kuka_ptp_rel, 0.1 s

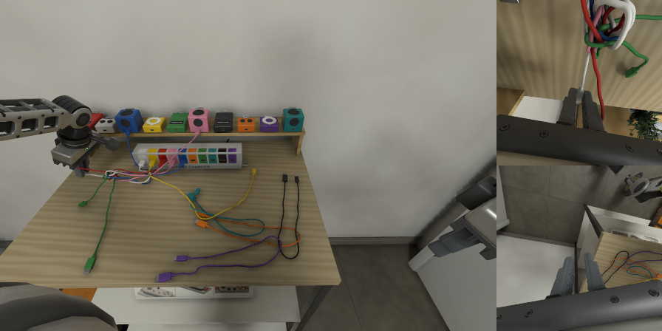R joints 84 54 -78 122 88 -88 16, 392 -167 194, 11 14 -98, -78 63 0, 19. L joints 85 84 -108 72 74 -71 103, 331 671 65, -12 36 -93, -95 -31 0, 11. Torso joints 464. Base. Head 25 42. Camera 116 35 503, 67 31 -67, 42 -91 0

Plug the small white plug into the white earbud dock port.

L: PTP_REL {A1 -0.09, A2 0.08, A3 0.02, A4 -0.26, A5 0.09, A6 0.15, A7 -0.32}
L: GRIP(0.0)
